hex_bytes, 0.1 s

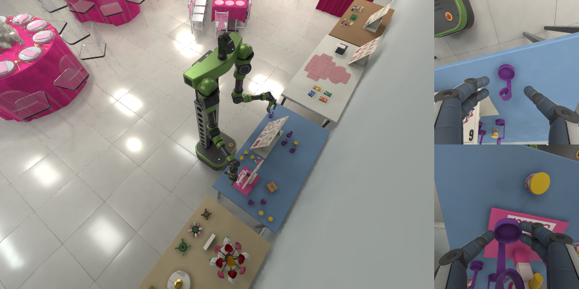R 188 1654 467, 20 98 0, 35 -7 93, 40, tips 0 -28 145, 12 29 146, -12 29 146. L 645 1650 1274, 15 96 -23, 83 1 56, 58, tips 0 38 146, 12 -37 146, -12 -37 146. Base. Camera 1746, 1 89 45, 100 -2 0

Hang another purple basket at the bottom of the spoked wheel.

800800800800800800CCB8008008008008008008008008008037FD89F800800800890800800800800800800800800800800800800
